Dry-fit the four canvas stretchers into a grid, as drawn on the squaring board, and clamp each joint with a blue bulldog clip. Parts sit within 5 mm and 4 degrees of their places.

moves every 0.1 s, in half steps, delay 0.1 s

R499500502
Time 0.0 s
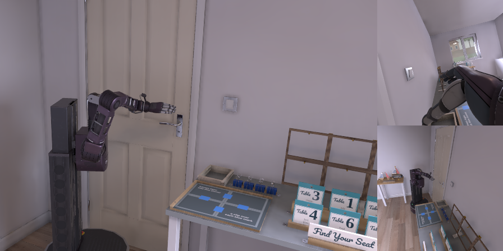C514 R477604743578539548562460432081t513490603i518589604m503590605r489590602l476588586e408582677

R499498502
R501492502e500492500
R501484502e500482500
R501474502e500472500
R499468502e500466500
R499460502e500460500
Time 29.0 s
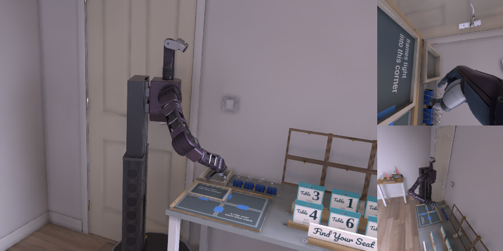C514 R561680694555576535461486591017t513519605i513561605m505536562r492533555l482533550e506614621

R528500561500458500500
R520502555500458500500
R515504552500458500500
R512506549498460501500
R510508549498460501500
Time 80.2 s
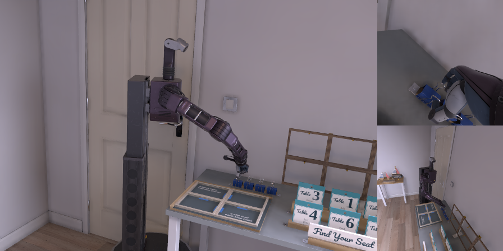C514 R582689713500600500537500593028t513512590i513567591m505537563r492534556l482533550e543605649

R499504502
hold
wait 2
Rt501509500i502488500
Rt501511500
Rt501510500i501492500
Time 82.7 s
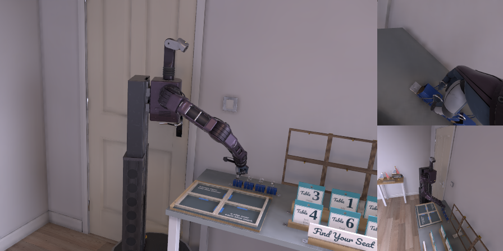C514 R582690713500600500537500593006t514523591i515548592m505536559r492534553l482533548e543606650

Rt500502499i500497498m500500502r500500502
R498496501t501508496i502491495m500500501r500499500
R498498501t501516493i503485491m500501498r500500498l500501499
Rt502519489i504483487m500500497l501501498
R497496503t502516491i503486489r500500498
R496494501t502514492i503486491m500500497r500500498l500501498
Rr500500498
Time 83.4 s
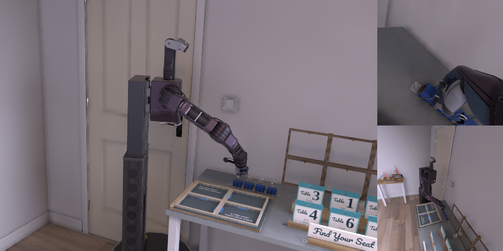C514 R582691713500600500537500593000t515532588i517541588m505537557r492534551l482534546e543606650

Rt502515492i503485490r500500498l500500498
Rt502517490i504483488m500500498r500501498l500500498
Rt502518489i504483486
Ri504483485m500501498l500501499
Rt503519488r499501499
Rt507499509i499502504
Rt507500509i500499503
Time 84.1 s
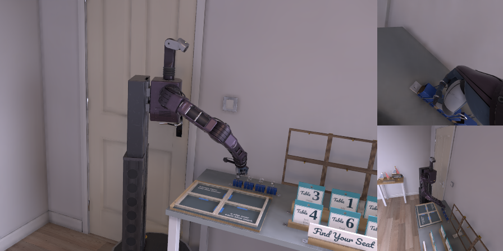C514 R582691713500600500537500593000t516532591i516541591m505538553r491536547l482535543e543606650

Rt507500507i501493500
R494498502500500500500t507501502i501493500
Ri502493500
Ri502493500
Rt507501501i501493500
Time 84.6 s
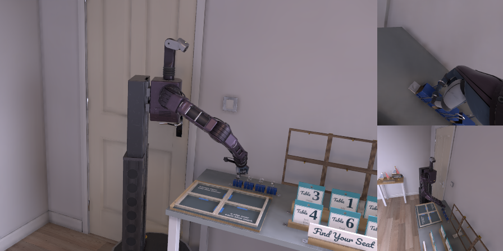C514 R583690713500600500537500593000t519530598i518545599m505538553r491536547l482535543e543606650

hold
Rt504502501i499494497
Rt505502500i498491494
Rt507502500i499489493
Rt509501500i501488493
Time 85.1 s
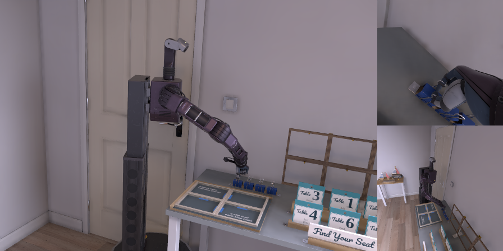C514 R583690713500600500536499593000t517529598i515544599m505538553r491536547l482535543e543606650

Rt512502500
Rt513502500i502490495
R494496500
R494492500
hold
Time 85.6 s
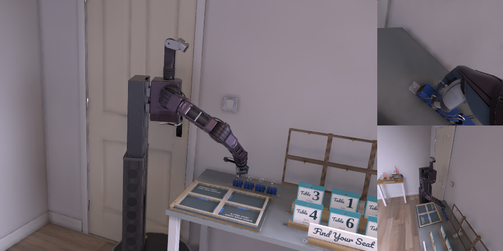C514 R583690713500600500536500593000t518528598i516543597m505538553r491536547l482535543e543606650

hold
Rt501501503i501493500
Rt500513502
Rt502513502i501493500
Rt504511500i501493500
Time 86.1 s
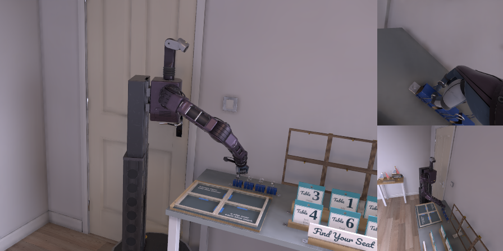C514 R583689713500600500537500593000t517531601i516549602m505538553r491536547l482535543e543605649

Rt506509499i502493500
Rt508508499
Ri502493500
hold
hold
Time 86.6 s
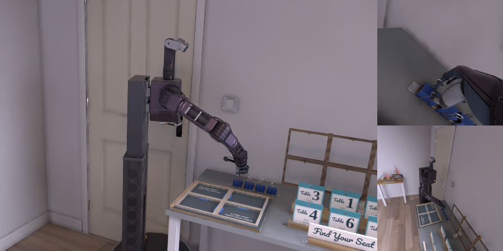C514 R583689713501600500537499593000t521532601i520550603m505538553r491536547l482535543e543605649

hold
R490494503
R490492503
R492492502
hold
hold
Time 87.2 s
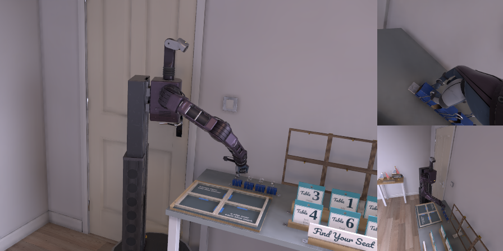C514 R583689713501600500537500593000t521532601i520550603m505538553r491536547l482535543e543604649

Rt493500503i497492499
Rt490506503
Rt489507502
Rt490507502i499492500
hold
hold
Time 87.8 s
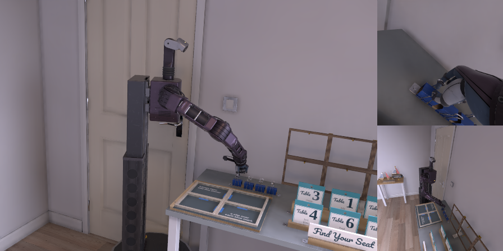C514 R582688713500600500537500593000t517534602i518552603m505538553r491536547l482535543e543604649

Rt492505501
hold
hold
R499482502
R498464501
R498444492e506454477
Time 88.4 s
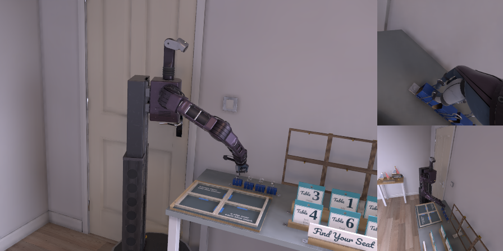C514 R582685713500600500537500593000t516534602i518552604m505538553r491536547l482535543e544602648

R497438476502500499500
R497446440508502498500
R498464405512504497500
R497480382515504496500
R497488380517504495500
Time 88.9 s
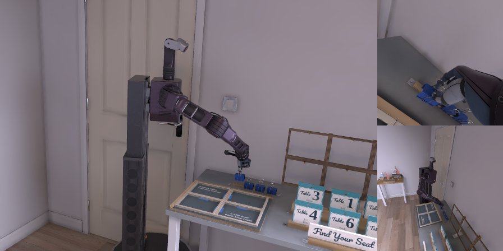C514 R582674696502600507539493592000t516534602i518552604m505538553r491536547l482535543e534597632

R496494378517504495500
R499496380515504494500
R499498380515504494500
R499500380515504494500
R498504384517504493500
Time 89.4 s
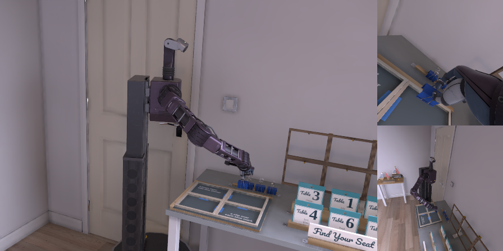C514 R582673666507598521542478588000t516534602i518552604m505538553r491536547l482535543e516603620

R498504392515504494500
R498504415511504495500
R500502444505502496500
R501502473
R500500492500500500500
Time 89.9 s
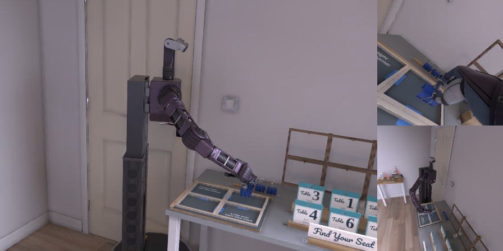C514 R582674647512595529543469585000t516534602i518552604m505538553r491536547l482535543e513606620

hold
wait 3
R499500504
R499502504
hold
hold
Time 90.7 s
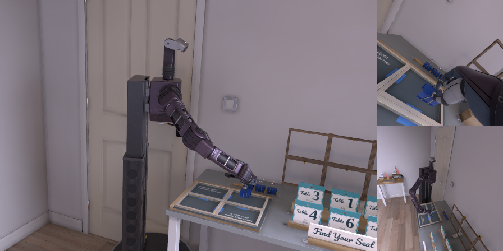C514 R582675648512595529543469585000t516534602i518552604m505538553r491536547l482535543e513606620

hold
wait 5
R494510485502500501500
R487522470503498503500
R483536463503498503500
R484542467503498503500
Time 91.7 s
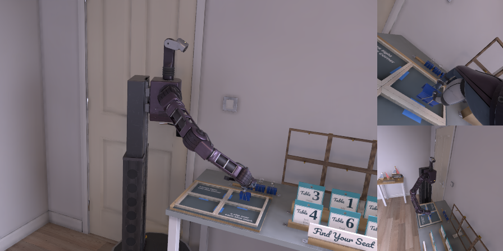C514 R580679643510595531543468585000t516534602i518552604m505538553r491536547l482535543e515609622

R489538484
R499526504499500502500
R504512515494500502500
R505504517490500503500
R505498517481500507500
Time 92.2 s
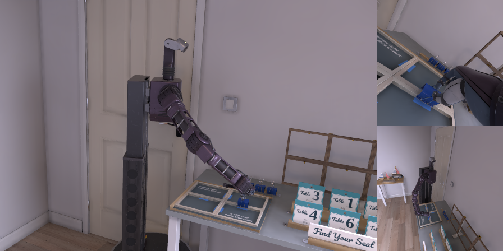C514 R579685642508596528543471586000t516533602i518552604m505538553r491536547l482535543e518613626

R506498521474500510500
R506498521470500511500
R506498521470500511500
R504498515476500509500
R503500512485500504500
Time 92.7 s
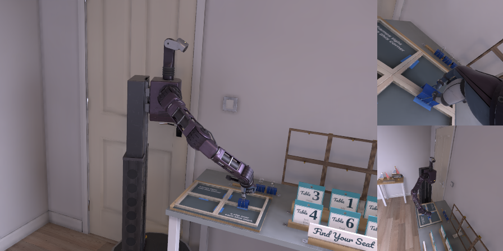C514 R581685645499600505544496589000t516533602i517552604m505538553r491536547l482535543e519606623

hold
R499498504498500501500
hold
hold
hold
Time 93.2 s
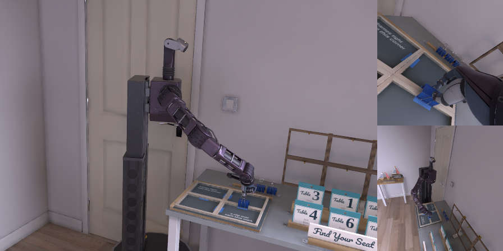C514 R581685645497600502545499589000t516533602i517552604m505538553r491536547l482535543e519605623

Rt504489500i500506499
Rt507483499i499506499
Rt510480499i498506499
Rt513476501i497512502
Rt512482501i497514503
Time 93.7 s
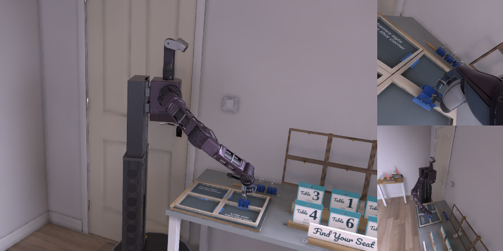C514 R581685645498600502544499590007t516525598i517551600m505538553r491536547l482535543e520605623

Rt507483502
Rt502480504
hold
hold
hold
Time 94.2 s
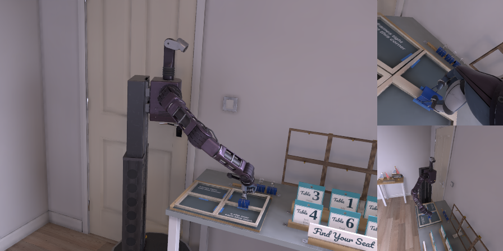C514 R581685645497600502544499590009t515523599i516551600m505538553r491536547l482535543e520605623

hold
hold
hold
R499500502500498500500t504491502i500507502
R499500502499496498500t500501500i500499500
R499500502499494498500t500497500i500502501
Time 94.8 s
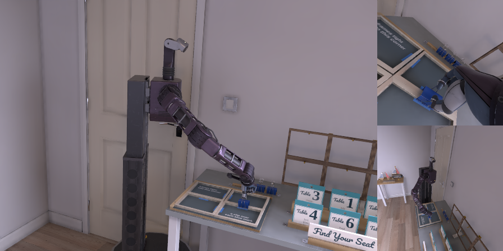C514 R581686645498600502543499590007t515524598i516550599m505538553r491536547l482535543e520605623

R499500502497494497500t500494500i500506501
R499500502498494499500t498490498i499511498m500499502r500500501l500500501
R501500502498494499500t498488495i499515495m500500505r500499504l501498504
R501500502499494498500t498491495i498513493m500500505r500499503l500499503
R501500502499494496500t499496494i498508493m500500505r500499505l501498504
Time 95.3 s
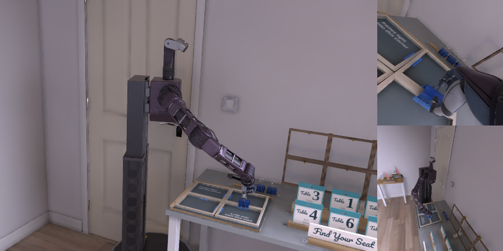C514 R581686645499600501538500592019t514517592i515559593m505538557r491535550l482534546e520606624

R499498502i499499496m500499506r500499505l501499504
Rt501509497i501488497m500499503r500499503l501499502
Rt502517496i503481496m500500499r500500499l500500499
Rt502521493i503480492m500500497
Rt501515495i502487494r500500498l501500498
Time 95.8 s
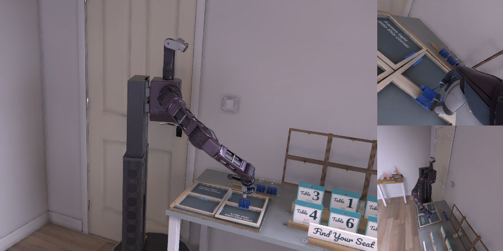C514 R581686645500600500537499593000t515532585i518543585m505537559r491534553l482533548e520606624

Rt501507499i500494499m500500497r500500498l501501498
Rt500501502i499499503r500500498
Rt500498502m500500497r500500498l500500498
Ri500499501r500500498l500500498
Rt500500501i500498501m500500498r500501498
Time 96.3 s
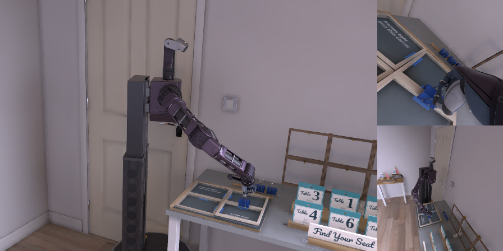C514 R581686645500600500537499593000t515531588i517543589m505537555r492534550l482533545e520606624

Ri500499501m500501498r500501498l500501499
Rt500500501i500500501m500501499r500501499
Rt499500501m500500501r500500501l500500501
R497498503498500501500t500505498i501495498m500499503r500500502l500500502
R495500504496500501500t501512493i502489493
R495502504494500502500t502518488i503485488m500501500r500501500l501500500
R495504506494500502500m500500498r500501498l500501498
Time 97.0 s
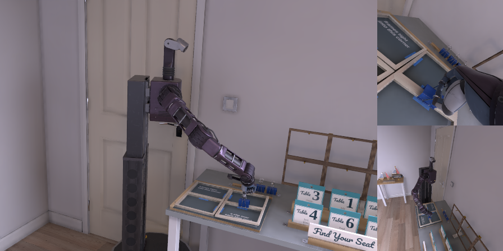C514 R581686645500600499537501593000t516532589i517541589m505537557r492535550l482534546e520605624

R497502505t502518489i504485488
Rm500500498r500501498
Rt502518489i504484487m500500498l500500499
Rt502519488r500500499
Ri504483486
R499498502498500501500t501515492i503487490m500500499
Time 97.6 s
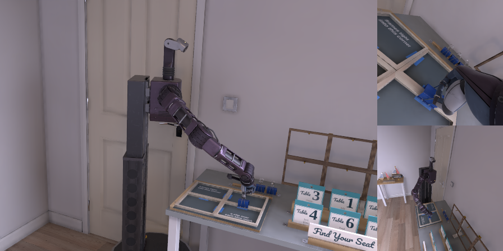C514 R581687646499600497537503593000t515533589i517541590m506538554r492536547l481535543e520605624

R498498501494500502500t500505498i501495497
R498498501490498503500t500499500i500501500m500500501
R498500499488498503500t500497500i500503500m500500501
R498500499489500505500t500495500i499505500
R498498501493500504500t498485500i497518500m500500502r500500501l500499503
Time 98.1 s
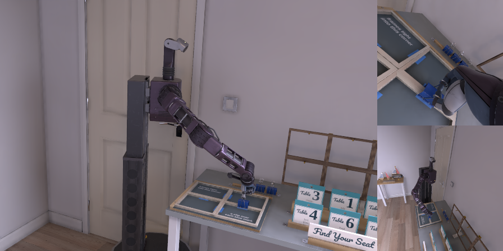C514 R580687645496599491537510593000t516529590i516544590m506538554r492536547l481535543e522604624

Rt498484500i497520500m499499506r500498505
Rt498486500i497518500r500499504l501499505
R498498501t500491499i499508500m499501506
R496498495t499499500i500498500m500500504r500499504l501499503
R493500490t500511498i502487497m500499500r500499502l500500501
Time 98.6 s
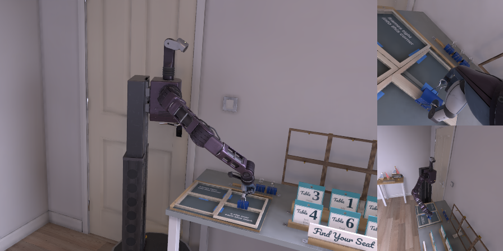C514 R580687645495599489536512592026t514512590i514564590m505538562r492534552l482533549e522603624

R492500488t501520495i503481493m501500497r500500499l500500498
R493500490t502521494i503482493m500500497
R496498493i502488496m500500497r500500498
R498500499498500501500t500507499i500495501m500500497r500500498l501501498
Rt499500502i499501504r500500498
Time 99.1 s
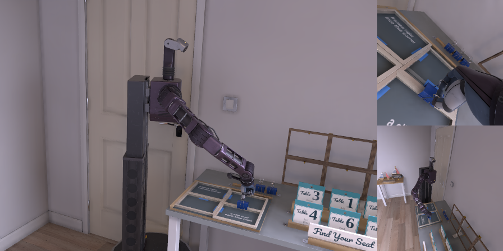C514 R579687642495599489537512592000t516532586i517544585m505537558r492534551l482534546e521603623

Rt499499502i499502504m500500498r500500498l500501498
Ri499501503m500500498r500500498l500500498
Rm500500498l500500498
Rt500501500i500499501m500500498r500501499
Ri500500501m500500499l500500501
Rt500500501m500499501r500501501
R498498499t499499501i499502501m500500501r500500501
R497498497t498493502i498510502m500499503r500500502l500500501
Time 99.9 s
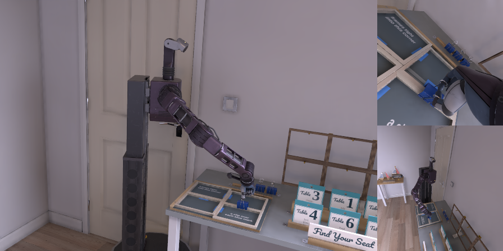C514 R579687642495599489536512592000t515530590i516545590m506537555r492535549l482534545e521603623

R494498493t498486502i498518502m500500503r500499505l500499505
R493500491t498486500i498519501
Rt498486499i498517500m499500502r500499504
R497502497t499489498i498514499m499500503
Ri498509499m499499505
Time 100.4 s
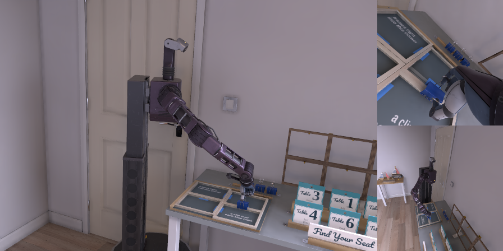C514 R578687640495599489536512592028t513511591i513567591m505537560r492533555l482533549e520603623

Rt500499500m500499503
Rt500502500
Ri499502501
Rt500502500i499501501
Ri499500502
R501500502i499499502
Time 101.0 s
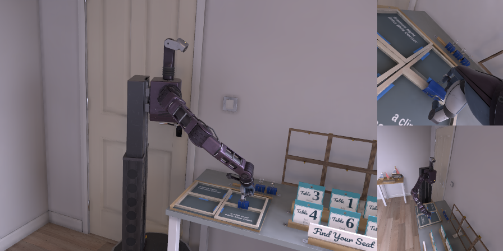C514 R578687640495599489536512592028t513512591i513570591m505536563r492533555l482533550e520603623

hold
Ri499499501
hold
hold
R499496504485500506500i500499501
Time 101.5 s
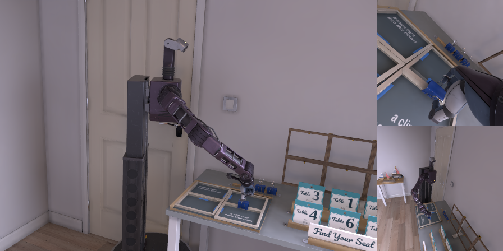C514 R578687640495599489536512592027t513512591i513568592m505536563r492533555l482533550e520603623

R498490509472500510500
R499486513465500514500
R502486514464500512500i500499500
R504488513464500512500
R504488513468500511500i500499499
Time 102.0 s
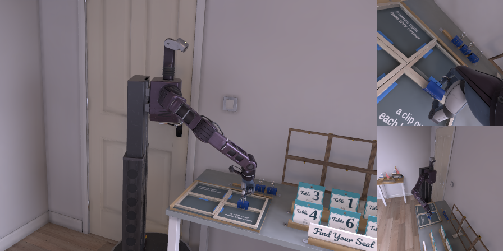C514 R579684642486592463534539585026t513512591i513567592m505536563r492533555l482533550e527597625

R504490513479500508500i500500499
R503494512
R501498510
R501498512
R506498519
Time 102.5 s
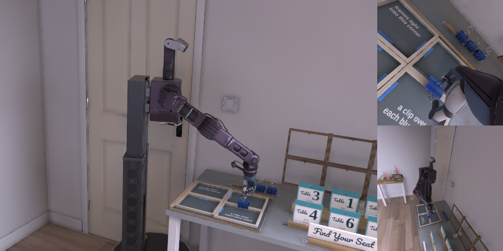C514 R579683644482588455532548581026t513512591i513567591m505536563r492533555l482533550e530596627

R508498529
R512498536
R510498537
R507498525
hold
